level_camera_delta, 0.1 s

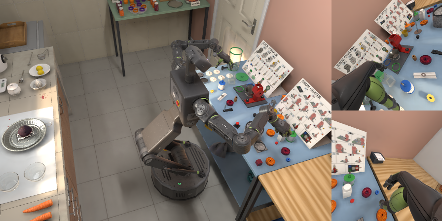R 725 1348 1106, 20 97 10, 86 -13 -49, 36, tips 15 21 125, 23 72 125, 6 72 125, -10 40 67, -21 39 60. L 465 1365 1784, 0 100 -1, -98 0 18, 96, tips 15 12 123, 23 -106 124, 6 -106 125, -10 -40 66, -21 -39 60. Base. Camera 1569, 0 72 69, 100 0 0

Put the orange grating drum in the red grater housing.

R499499500500500500501t500500500i500499500m500500500r500500500l500500500 L499500500500500500500t500500500i500499500m500500500r500500499l500500500 B500541500
